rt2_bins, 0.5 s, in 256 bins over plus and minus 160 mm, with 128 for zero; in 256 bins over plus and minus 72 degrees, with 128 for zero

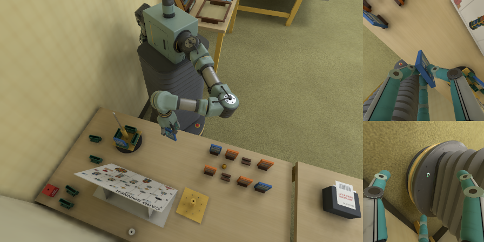R -78 -313 407, -12 48 -87, 42 82 39, 142, tips 0 -82 147, 71 41 147, -71 41 147. L 370 412 969, -4 8 -100, 96 28 -1, 11, tips 0 16 146, 10 -6 145, -10 -6 145. Base. Camera 633 820 1820, -34 -41 -85, -76 65 -1

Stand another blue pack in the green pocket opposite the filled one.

0 128 128 128 128 128 128 0 128 128 128 128 128 128 128 128 128 138 50 129 124 134 54 255 128 128 128 128 128 128 128 128 128 128 128 128
